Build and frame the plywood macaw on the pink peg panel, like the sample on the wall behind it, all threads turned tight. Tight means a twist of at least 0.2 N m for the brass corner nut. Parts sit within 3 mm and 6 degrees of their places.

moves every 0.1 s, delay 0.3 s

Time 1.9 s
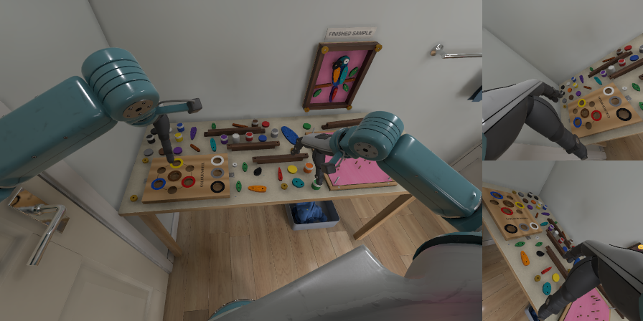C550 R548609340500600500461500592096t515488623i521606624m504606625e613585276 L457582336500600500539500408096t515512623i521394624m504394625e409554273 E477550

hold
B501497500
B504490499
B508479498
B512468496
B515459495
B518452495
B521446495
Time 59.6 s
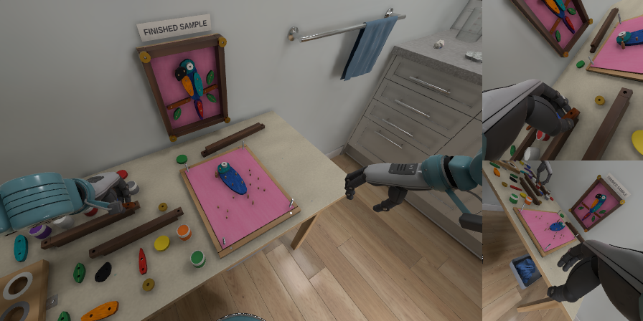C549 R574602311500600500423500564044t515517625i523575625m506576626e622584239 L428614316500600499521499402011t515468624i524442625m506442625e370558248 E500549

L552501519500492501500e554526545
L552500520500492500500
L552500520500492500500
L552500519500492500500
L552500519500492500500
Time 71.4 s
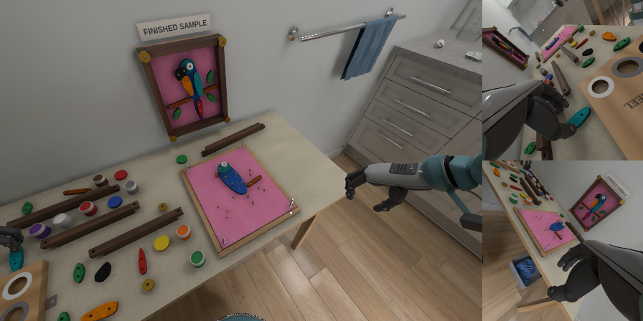C549 R574602310500600500423500564044t515517625i523575625m506576626e622584238 L357628289500600500419500442034t515478624i524429626m506429626e366541227 E500549

L500509500
L500506500
hold
Li499499500m500499500
hold
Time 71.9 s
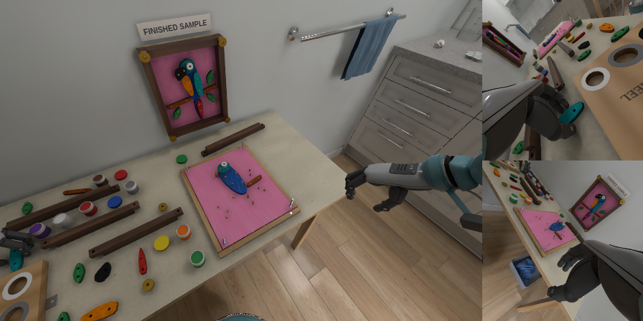C549 R574602310500600500423500564044t515517625i523575625m506576626e622584239 L357635289500600500419500441034t515478624i524430626m506429625e366543233 E500549

Li499498500
Lt500497500i500503500m500502500
Lt500496500i500505500m500505500
hold
Lt500496500i500506500m500505500
Lt500496500m500504500
hold
Lt500501500i500502499m500501500
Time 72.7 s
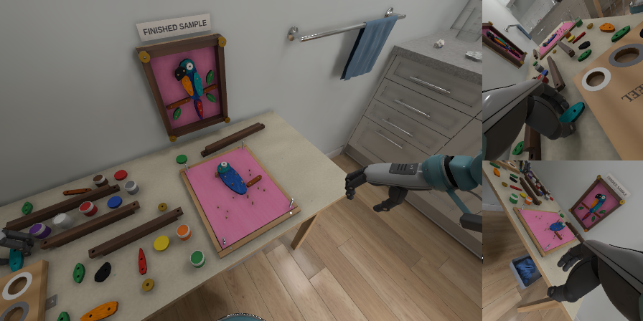C549 R574602310500600500423499564044t515517625i523575625m506576626e622584239 L357635289500600500419500441027t515475624i524432626m506433625e366543233 E500549

Lt500497499i500503499m500502499
hold
L499500499
L499498499
L500493499
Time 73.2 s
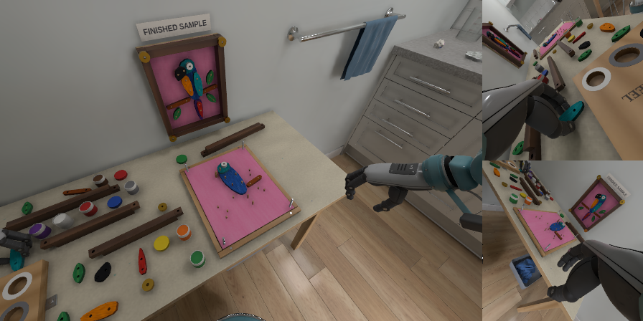C549 R574602310500600500423499564044t515517625i523575625m506576626e622584239 L357635289500600500419500441022t515473624i524435625m506436625e366543233 E500549

L500487500
L500481500
L500478500
L500484500
hold
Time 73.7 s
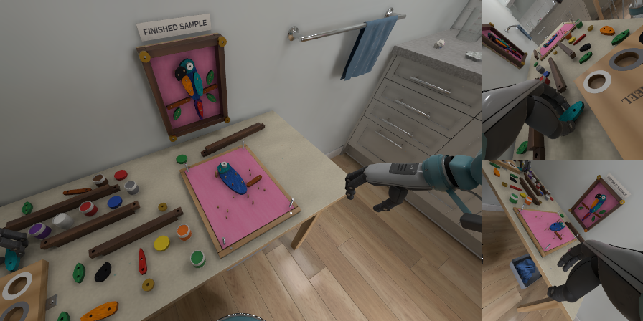C549 R574602310500600500423500564044t515517625i523575625m506576626e622584239 L356631289500600500419500441022t515473624i524435625m506436625e366542231 E500549

hold
hold
L503487501
L507475503
L520471508e501497482
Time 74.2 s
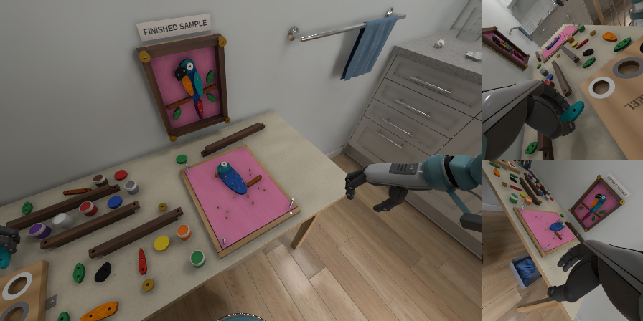C549 R574602310500600500423500564044t515517625i523575625m506576626e622584238 L356626289500600500419500442022t515473624i524435625m506436625e366540227 E500549

L534475513500501500500
L543484518
L547493519500501500500
L549498520501501499500
L549499521501501499500
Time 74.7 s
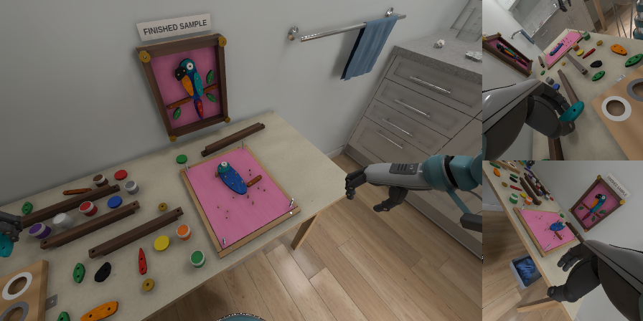C549 R574602310500600500423500564044t515517625i523575625m506576626e622584239 L367614293499600500418499442022t515473624i524435625m506436625e366539221 E500549

L549499520
L549500520500502500500
L549500520
L549500520
L549499520500501499500
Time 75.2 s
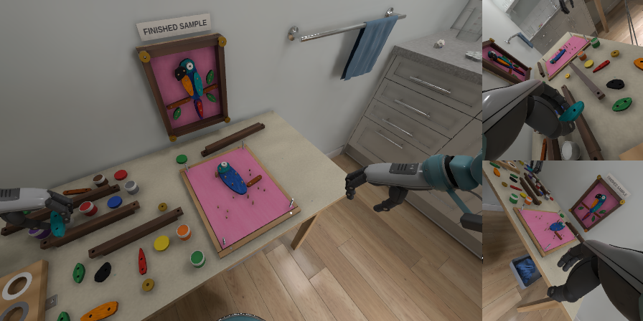C549 R574602310500600500423500564044t515517625i523575625m506576626e622583239 L393613304500600500418500443022t515473624i524435625m506436625e366539226 E500549

L549499520
L549500520501501500500
L549500520501501500500e509504539
L548500520
L548499521500501500500
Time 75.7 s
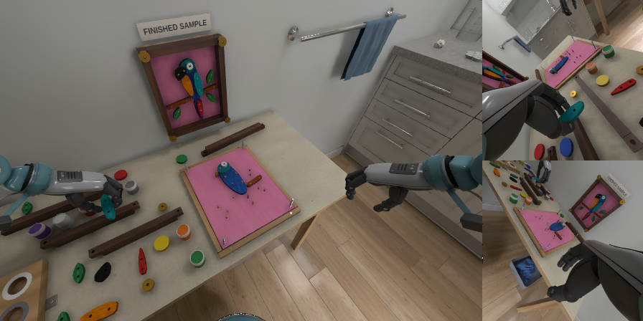C549 R574602310500600500423500564044t515517625i523575625m506576626e622583239 L419613314500600500416500445022t515473624i524435625m506436625e367542241 E500549

L549500520
L549500520500501499500
L548500520501501499500
L548500520501501500500e528503540
L549499520e532501540
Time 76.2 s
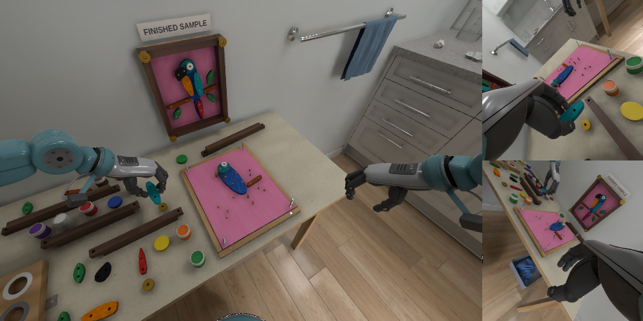C549 R574602310500600500423500564044t515517625i523575625m506576626e622584238 L445613325499600500415500447022t515473624i524435625m506436625e374545263 E500549

L549499520500501500500e534502537
L548499520e537505534
L548499521501501499500e539504531
L548501520501501500500
L548504520501501500500
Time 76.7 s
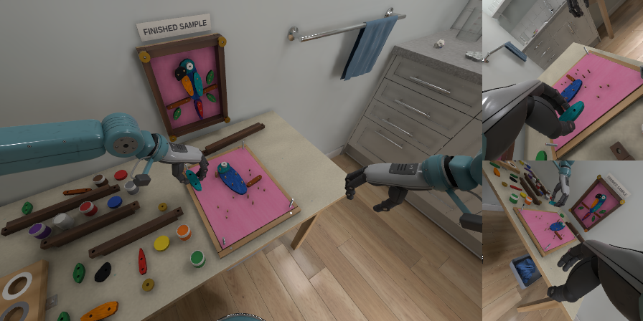C549 R574602310500600500423500564044t515517625i523575625m506576626e622584239 L470613336499600500414500449022t515473624i524435625m506436625e389547284 E500549

L545512518
L539518516501501499500
L524523510
L510523505
L502516502
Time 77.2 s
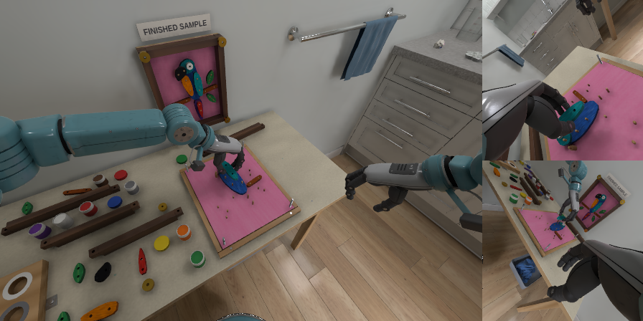C549 R574602310500600500423500564044t515517625i523575625m506576626e622584239 L495616346500600500413500450022t515473624i524435625m506436625e411551298 E500549

L500508500500500500500
hold
L500501500
Le500496501
hold
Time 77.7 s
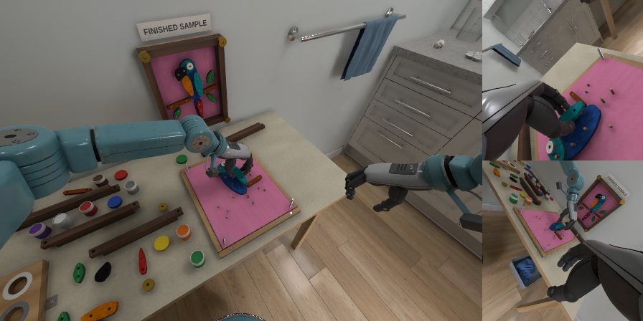C549 R574602310500600500423500564044t515517625i523575625m506576626e622584239 L500624348500600501413500451022t515473624i524435625m506436625e420557300 E500549

hold
L501502499500500501500
L501503499
L501505500
L500506500
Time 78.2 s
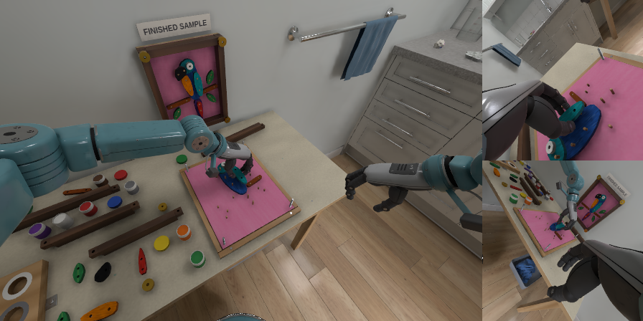C549 R574602310500600500423500564044t515517625i523575625m506576626e622584239 L500624348500600501413501451022t515473624i524435625m506436625e420556300 E500549

L500508500
L500509500
L500507500
L500503500501500500500
hold
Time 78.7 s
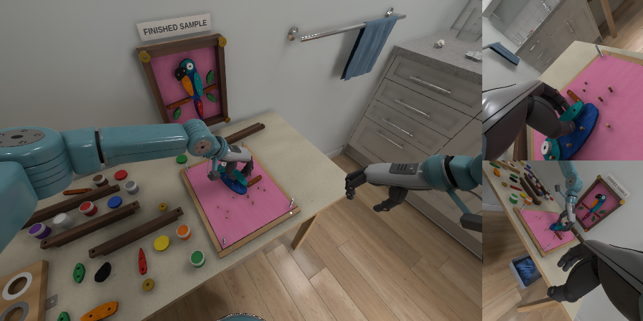C549 R574602310500600500423500564044t515517625i523575625m506576626e622584239 L500628348499600501413500451022t515473624i524435625m506436625e421557300 E500549

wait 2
Lt500499500i500501500m500501500
Lt500501500i500499500m500499500
Lt500502500i500498500m500498500
Lt500503500i500498500m500498500
Li500498500m500498500
hold
Lt500503500
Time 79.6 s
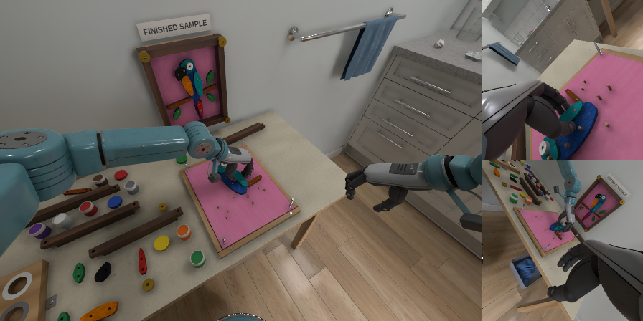C549 R574602310500600500423500564044t515517625i523575625m506576626e622584239 L500629348499600502413500451024t516474624i524434625m506434625e421558300 E500549

L500499500
L500494500
L499485500i500499500m500499500
L495473500500499500500t500499501i500498500m500498500
L487465499499496500500
L471470498499492500500
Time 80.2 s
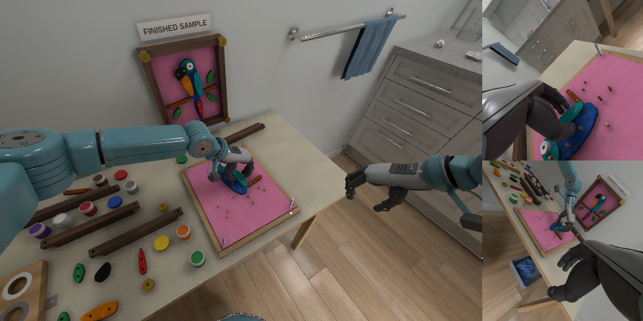C549 R574602310500600500423500564044t515517625i523575625m506576626e622584238 L500627348499600502413500451029t515477624i524432625m507433625e421558300 E500549

L456480497500489500500e461483486
L447490497500487500500e458488481
L445496496500486500500e459493477
L445500496499485500500e461497474
L445500496499485500500e465498473
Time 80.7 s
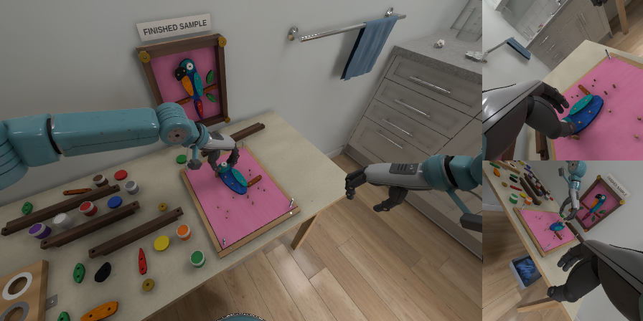C549 R574602310500600500423499564044t515517625i523575625m506576626e622584238 L486614347499600502420500440030t515476625i524431625m507431625e409550297 E500549

L445501496499486500500e467497471
L445500496500486500500e470496470
L445500496500486500500e473496470
L445500496500486500500
L445500497500486500500
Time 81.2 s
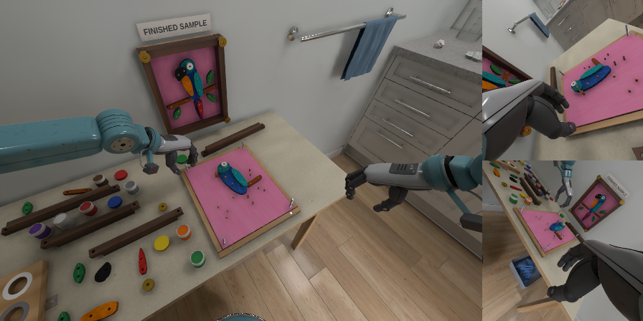C549 R574602311500600500423499564044t515517625i523575625m506576626e622584238 L457613345499600501439500421030t515476625i524431625m507431625e389547283 E500549

L446500497500486500500
L445500496499485500500
L445500496499485500500
L445500496500486501500
L445500496500486501500
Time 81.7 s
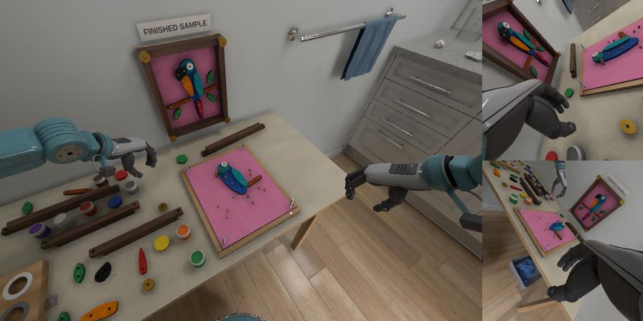C549 R574602310500600500423499564044t515517625i523575625m506576626e622584238 L428613343500600501461501408030t515476625i524431625m507431625e376546267 E500549

L445500496500486500500
L445500497500486500500
L445500497500486500500
L446502496500485500500
L448508496500486500500
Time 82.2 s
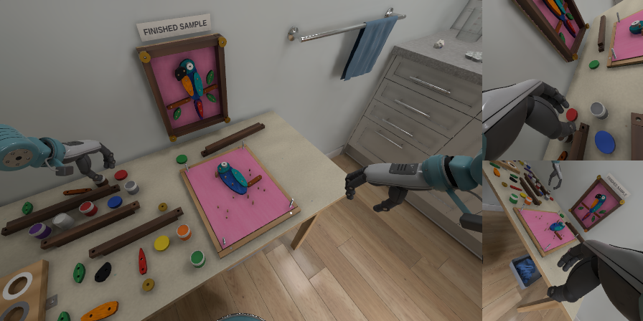C549 R574602310500600500423499564044t515517625i523575625m506576626e622584239 L398613341500600500487500401030t515476625i524431625m507431625e370544253 E500549

L452514497500487501500
L466521498500491501500
L482522499e501502505
L493515500500498500500e502500507
hold
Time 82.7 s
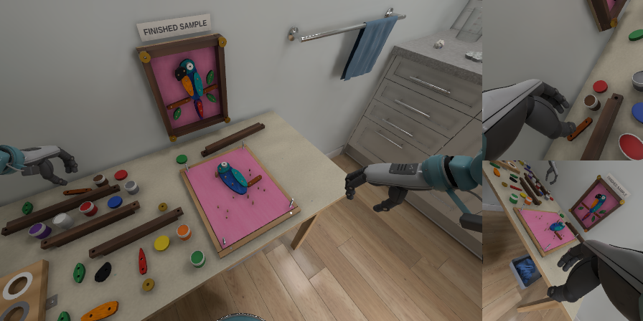C549 R574602311500600500423499564044t515517625i523575625m506576626e622584239 L371617339500600500511500401030t515476625i524431625m507431625e368544247 E500549

hold
hold
L501510500t500497500i499503500m500503500
L501519499t500495499i499502500m500502500
L501523499t500498500i500502500m500502500
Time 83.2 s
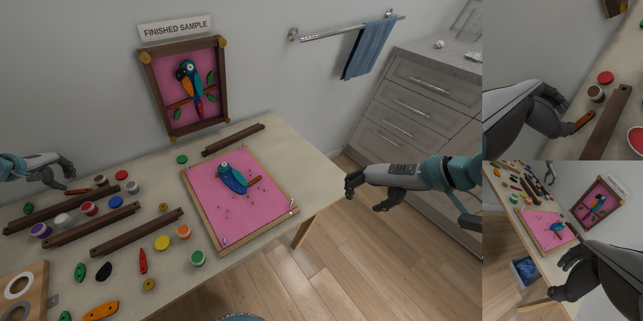C549 R574603311500600500423499564044t515517625i523575625m506576626e622584239 L368623339500600500514500401030t515476625i524431625m507431625e369545250 E500549

L500522500i500501500
L500518500
L500514500
L500509500
L500506500
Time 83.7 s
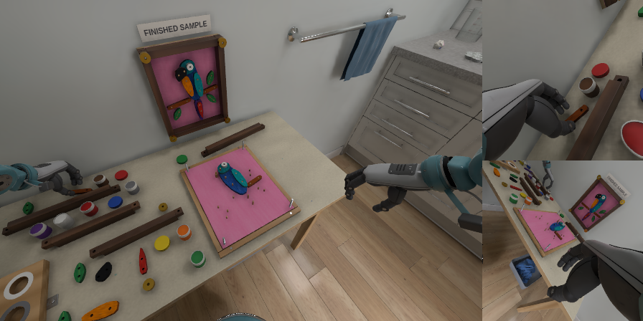C549 R574603311500600500423500564044t515517625i523575625m506576626e622584238 L369632339500600500514500401025t515473625i524433625m507433625e370548252 E500549

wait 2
Lt500499500
hold
Lt500496500i500503500m500503500
Lt500494500i500505500m500505500
Li500505500m500505500
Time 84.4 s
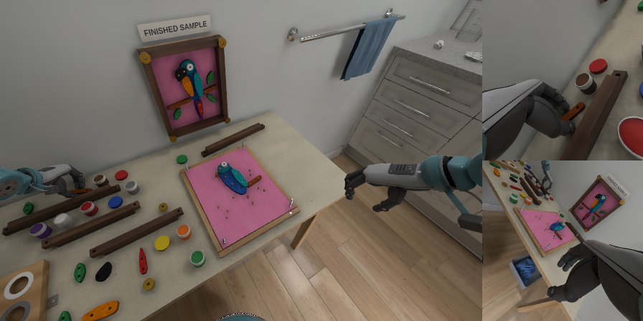C549 R574603311500600500423499564044t515517625i523575625m506576626e622584239 L369635339500600500514500401025t515473625i524433625m507433625e370549254 E500549

Lt500493500i500505500m500505500
Lt500496499i500501500m500501500
Lt500493498i500502499m500502499
Lt500493498i500503499m500502499
hold
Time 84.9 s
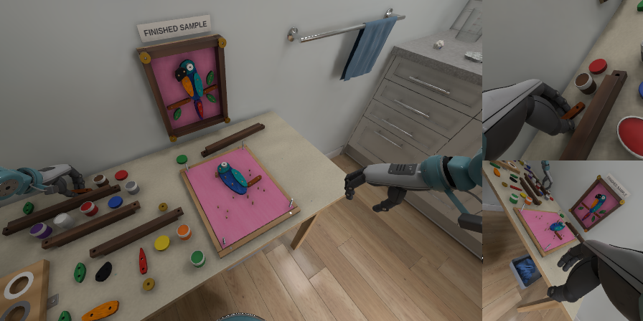C549 R574603311500600500423499564044t515517625i523575625m506576626e622584239 L369635339500600500514500401015t515470625i524439626m506440625e370549254 E500549

hold
L499501500
L499498500
L499494500
L500488500
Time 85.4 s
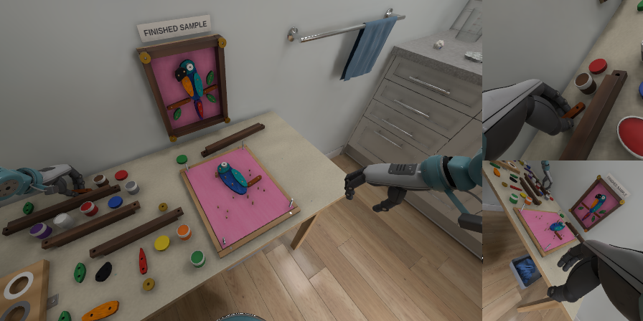C549 R574603311500600500423499564044t515517625i523575625m506576626e622584239 L369635339500600500514500401011t515467624i524441625m507440625e370549254 E500549

L501480500
L501477500
L500484500
hold
hold
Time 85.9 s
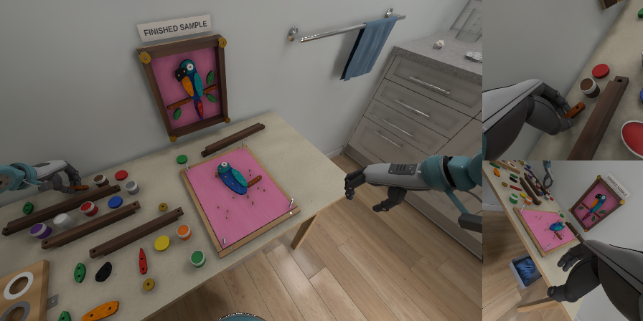C549 R574603311500600500423500564044t515517625i523575625m506576626e622584238 L369629339500600500514500401011t515466624i524441625m507440625e369548252 E500549

hold
L502488500
L508475499500499500500
L522470498501497500500
L537475496501495500500
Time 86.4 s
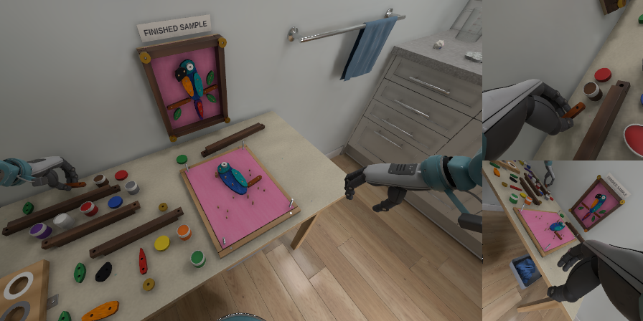C549 R574603311500600500423500564044t515517625i523575625m506576626e622584238 L369626339500600500514500401011t515466624i524441625m507440625e369546250 E500549

L548484496500494500500
L552492496500494500500
L553498495500494500500t501496499m500502499
L554500495500493500500e506503522
L554501495500493500500e508502527
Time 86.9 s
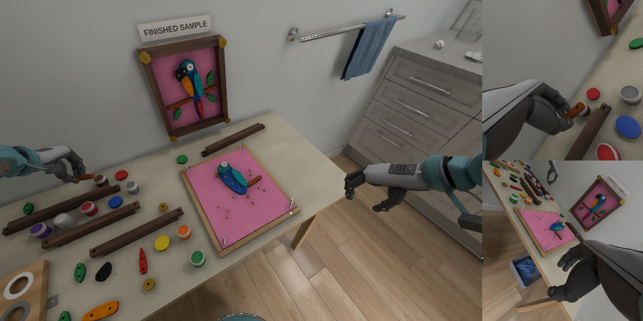C549 R574603311500600500423500564044t515517625i523575625m506576626e622584239 L386614337499600501521501402011t515466624i524441625m507440625e368544247 E500549

L553500496500493500500
L553500495500493499500
L554500495500493499500
L554501494500494500500
L553500495500494500500
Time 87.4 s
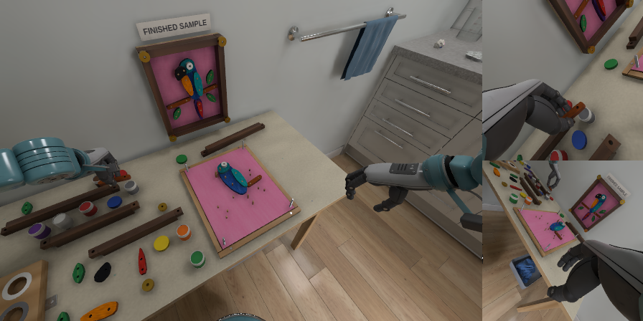C549 R574602310500600500423500564044t515517625i523575625m506576626e622584238 L414613334499600501533502406011t515466624i524441625m507440625e372545258 E500549

L553500495500493500500e533510541
L553500495500493500500e539509541
L554500495500494500500e543511538
L553501495500494500500e548512535
L553500495500493500500
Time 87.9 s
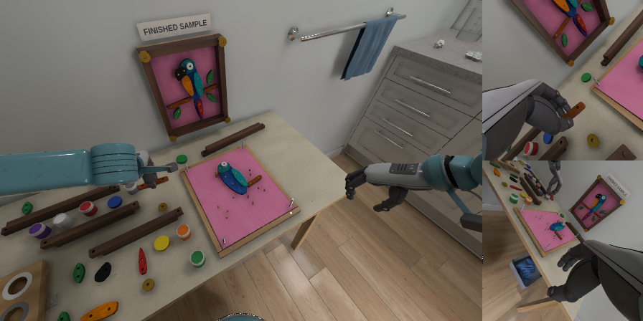C549 R574602310500600500423500564044t515517625i523575625m506576626e622584239 L442613332499600502545502411011t515466624i524441625m507440625e385551278 E500549

L553500495500493500500
L554503495500494500500e556506524
L553506495500494500500e558494522
L547515496500495500500e556489517
L538524496500495500500e548496509
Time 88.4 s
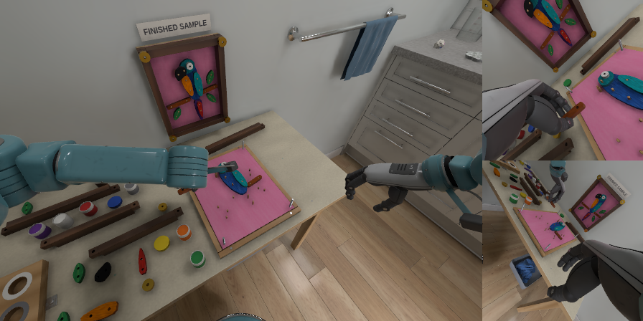C549 R574602310500600500423500564044t515517625i523575625m506576626e622584239 L470614329499600502555502417011t515466624i524441625m507440625e410557296 E500549

L523528498e531507502
L510525499500499500500e514512499
L502517500
L500508500
hold
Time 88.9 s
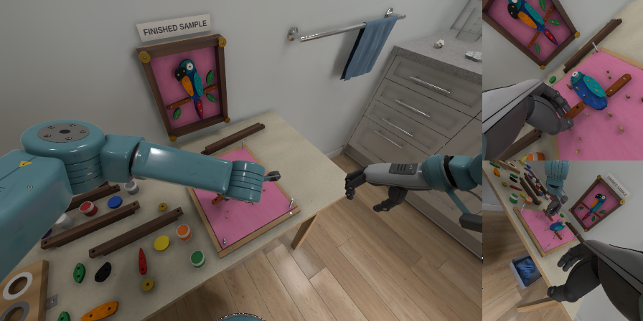C549 R574602311500600500423500564044t515517625i523575625m506576626e622584239 L489624327498600502562503421011t515466624i524441625m507440625e436557303 E500549

hold
L500500500
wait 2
L500500499501501499500
L500501498501502498500
L500503498
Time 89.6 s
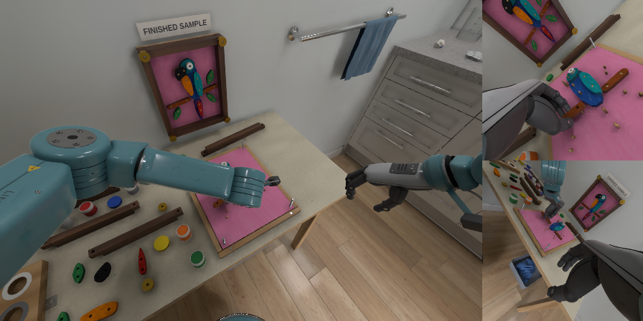C549 R574602310500600500423500564044t515517625i523575625m506576626e622583239 L490627327498600502562503421011t515466624i524441625m507440625e437559302 E500549

L500506500
L500509500
L500510500
L500506500
L500502500
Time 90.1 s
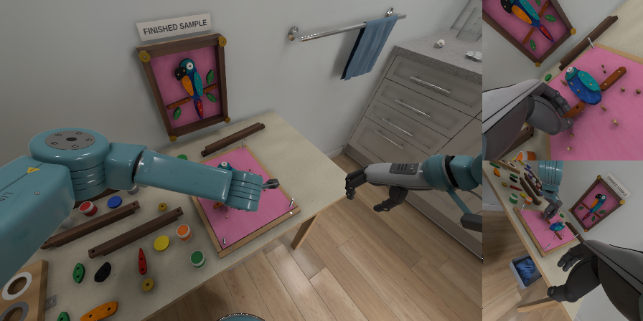C549 R574602310500600500423500564044t515517625i523575625m506576626e622583239 L490629327500600503560502420011t515466624i524441625m507440625e436560302 E500549

hold
hold
Lt501498500i500501500m500501500
Lt500501500i500501500m500501500
Li500499500m500499500
Lt500502500i500498500m500498500
